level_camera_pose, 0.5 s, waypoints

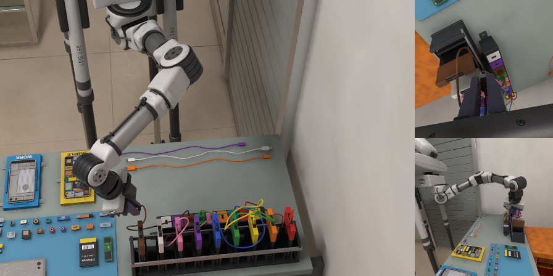R -152 1417 935, 40 91 13, 3 -16 99, 11. Base. Camera 1624, 2 77 64, 100 -3 0
R462854484540591513503484599011 B500500500

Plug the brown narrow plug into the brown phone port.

R464857472560579509488498599000
